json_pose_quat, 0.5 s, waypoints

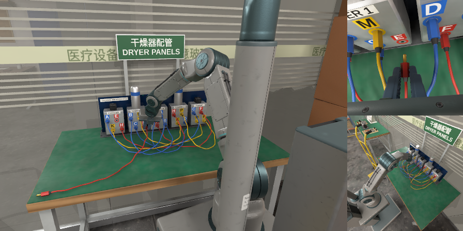R 712 81 67, 51 7 -85, -15 -97 -17, 14. Camera -305 373 535, 85 -38 -36, -41 -91 1
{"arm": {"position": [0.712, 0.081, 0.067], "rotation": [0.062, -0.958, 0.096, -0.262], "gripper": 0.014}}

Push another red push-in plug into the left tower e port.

{"arm": {"position": [0.732, 0.081, 0.048], "rotation": [0.067, -0.958, 0.089, -0.263], "gripper": 0.000}}
